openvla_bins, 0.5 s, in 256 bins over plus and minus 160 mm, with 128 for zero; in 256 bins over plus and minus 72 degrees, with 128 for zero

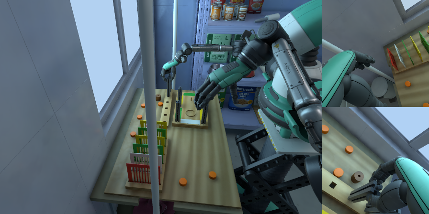R 51 -177 1255, 2 81 59, -100 -1 5, 19, tips 15 31 124, 24 65 125, 7 65 125, -10 40 61, -21 40 55. L 170 -18 594, 1 81 59, 100 -5 5, 96, tips 15 12 123, 21 -106 124, 4 -106 125, -13 -107 122, -28 -104 102. Base. Camera 754, -1 -81 -59

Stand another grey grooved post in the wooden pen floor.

187 107 115 128 131 129 10 128 128 128 128 128 128 128 128 128 128 129 125 127 129 126 128 128 128 128 128 128 255 128 128 128 128 128 128 128 128 128 128 128 128 128 128 128 128 128 128
